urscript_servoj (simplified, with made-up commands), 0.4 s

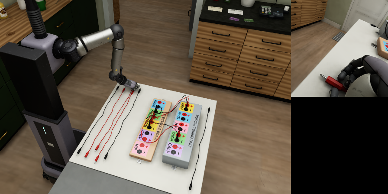R joints 108 38 -16 119 10 59 52, 328 -419 0, 47 0 -88, 1 -100 0, 10, tips 15 24 90, 15 55 92, 5 37 62, -8 34 55. Torso joints 825. Base. Camera -890 -952 1185, 68 25 -69, 35 -94 1
servoj([1.8840, 0.6580, -0.2772, 2.0843, 0.1804, 1.0351, 0.9006])
rq_move(225)
set_thumb([0.015, 0.024, 0.090])
set_index([0.015, 0.055, 0.092])
set_middle([0.005, 0.037, 0.062])
set_ring([-0.008, 0.034, 0.055])
set_torso([0.825])
set_base([0.000, 0.000, 0.0000])

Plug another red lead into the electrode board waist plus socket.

servoj([1.8757, 0.6600, -0.2719, 2.0803, 0.1796, 1.0374, 0.9014])
rq_move(224)
set_thumb([0.015, 0.024, 0.091])
set_index([0.014, 0.056, 0.092])
